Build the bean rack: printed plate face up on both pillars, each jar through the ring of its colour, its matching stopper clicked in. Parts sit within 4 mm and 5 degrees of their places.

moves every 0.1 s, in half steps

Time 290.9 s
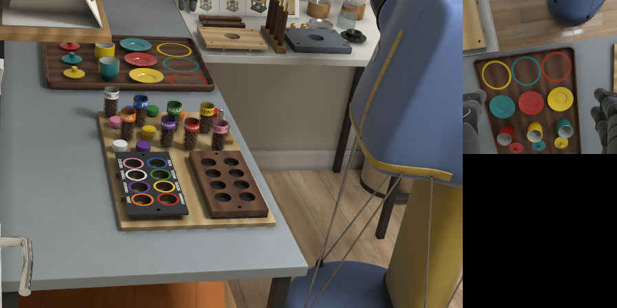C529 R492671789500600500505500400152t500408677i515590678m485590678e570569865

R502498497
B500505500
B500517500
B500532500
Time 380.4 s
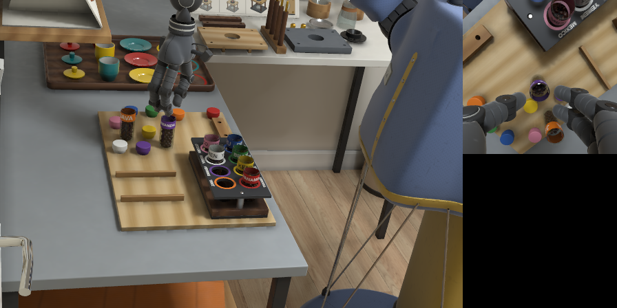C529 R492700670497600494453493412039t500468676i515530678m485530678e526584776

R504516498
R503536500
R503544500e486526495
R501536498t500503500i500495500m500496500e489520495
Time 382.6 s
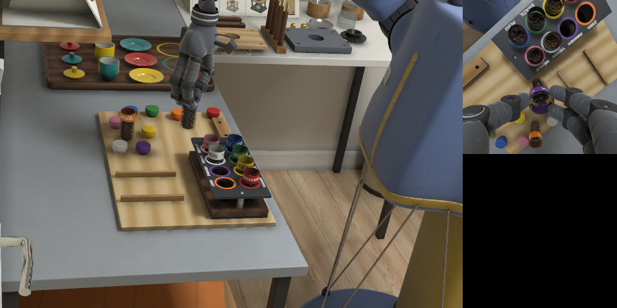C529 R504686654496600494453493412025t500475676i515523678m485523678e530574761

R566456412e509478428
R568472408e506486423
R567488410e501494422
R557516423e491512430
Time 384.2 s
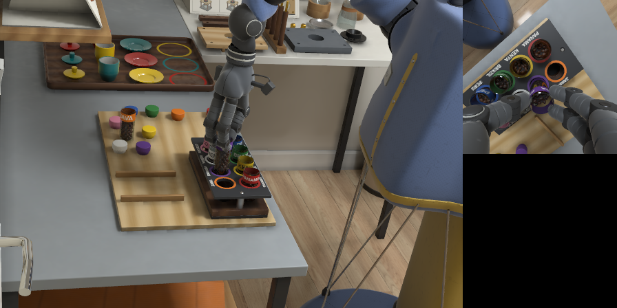C529 R525695624497600494453493412025t500475676i515523678m485523678e526579734

R501546498e484528491
R501546498e484526491
R504540498e486524492
R504530498
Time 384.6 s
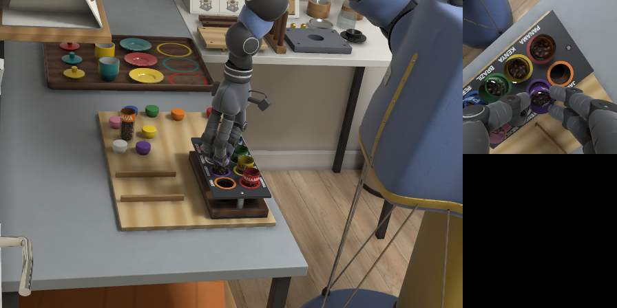C529 R525705624497600494453493412025t500475676i515523678m485523678e523584732

R503520500
R501508498
hold
hold
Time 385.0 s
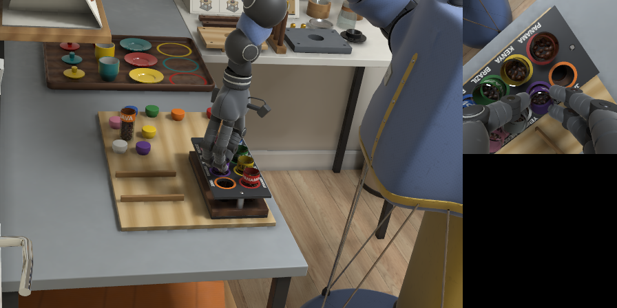C529 R525708624496600494453493412026t500475676i515523678m485523678e522586732

Rt500511497i500491498m500492498
Rt500504499i500497499m500497499
R503496500t500499500i500501500m500501500
R503492500t500498500i500502500m500502500
R502482497t500497500i500503500m500503500
R501470498t500496500i500504500m500504500
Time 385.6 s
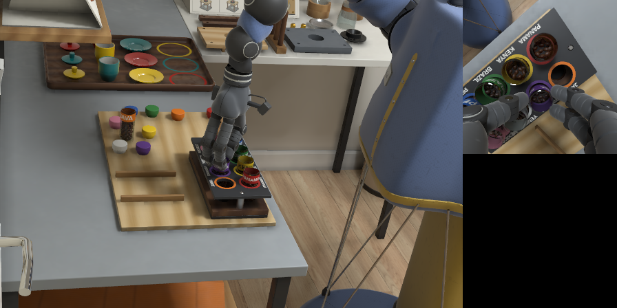C529 R525706624496600494453493412031t500472676i515525678m485525678e522585732

R490454507t500495500i500506500m500505500
R475446521t500497500e514472532
R451450541e511476550
R431466559e505488562
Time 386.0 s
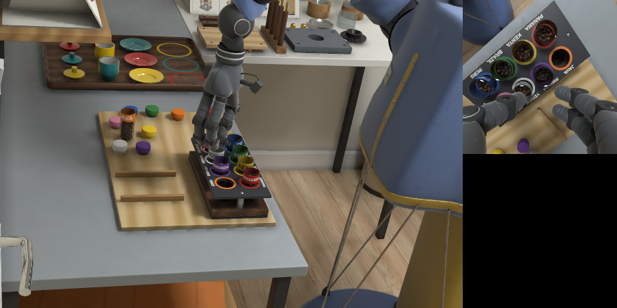C529 R518696631496600494453493412040t500468676i515531679m485530678e525580739

R418480567e501498567
R414486569e501502564
R417492568e499504556
R418494567e499506553
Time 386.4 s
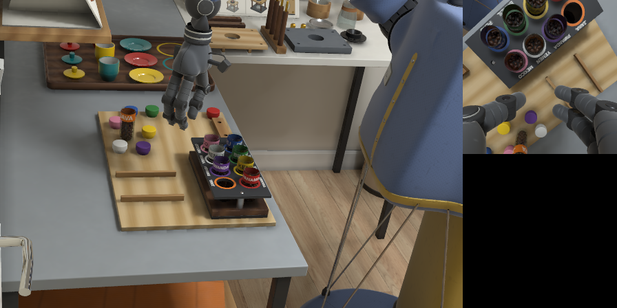C529 R500694646497600493453493412040t500468676i515531679m485530678e525579753

R417500568e497510549
R418504567e497514545
R418508567e497516539
R418512567e496518537
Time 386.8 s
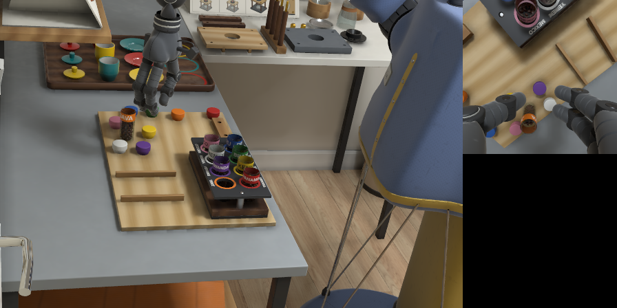C529 R484695659497600493453493412040t500468676i515531679m485530678e525582763

R424516561e494518530
R434518554e492518521
R447516543
R466512527
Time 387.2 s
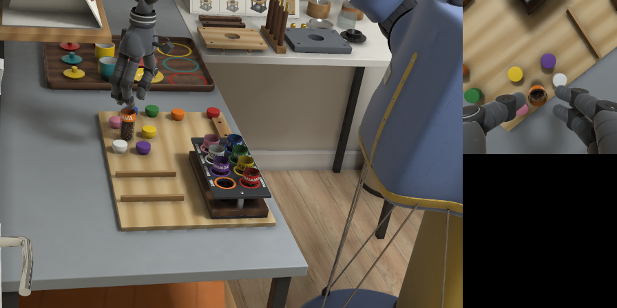C529 R469699672497600493453493412040t500468676i515531679m485530678e524585769

R484508513
hold
hold
hold
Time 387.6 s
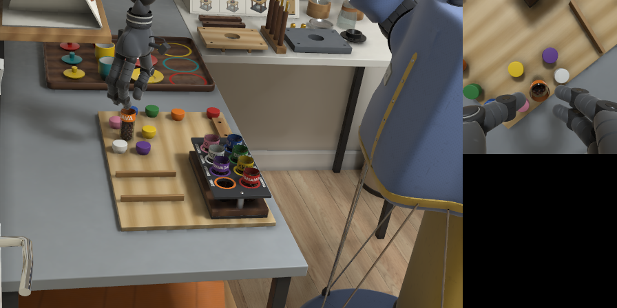C529 R467700673497600494453493412040t500468676i515531679m485530678e524586770

hold
R501516498
R501536498
R503544500
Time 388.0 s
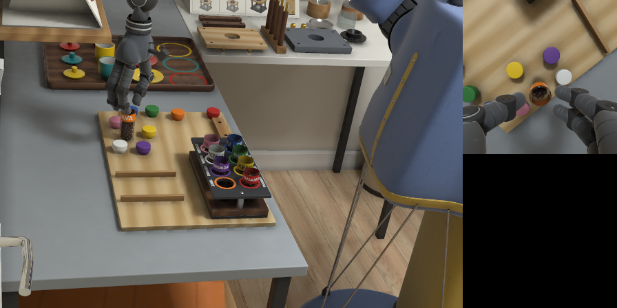C529 R467705673497600494453493412040t500468676i515531679m485530678e523588770

R501536498t500504500i500495499m500496500
R504524498t500512500i500487499m500488500e491516496
R504510498m500488500e496506495
Rt500502500i500498500m500498500
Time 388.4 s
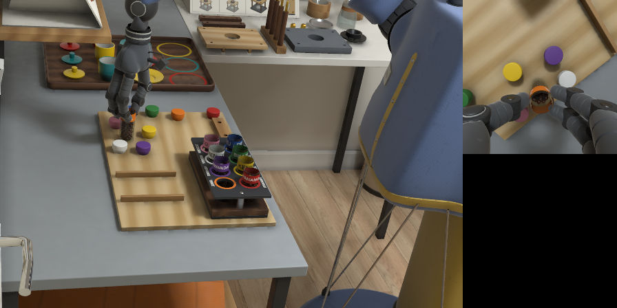C529 R467710673497600494453493412027t500474677i515524678m485524679e521591769

Rt500505497i500496498m500497498
Rt500511495i500492496m500493496
R501500498t500514494i500490496m500490496
Rt500514495i500489497m500490497
hold
